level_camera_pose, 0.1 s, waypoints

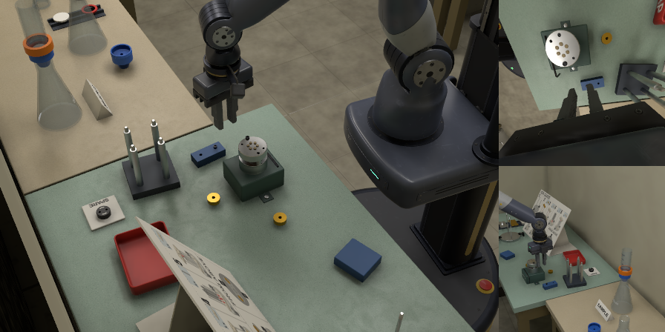R -66 883 991, -1 100 0, -79 -1 -61, 22. Base. Camera 1009, -1 72 70, 100 2 0
R484721498499600500421499439022 B500500500

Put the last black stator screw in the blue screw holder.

R488718494500600500418500443022 B500501499
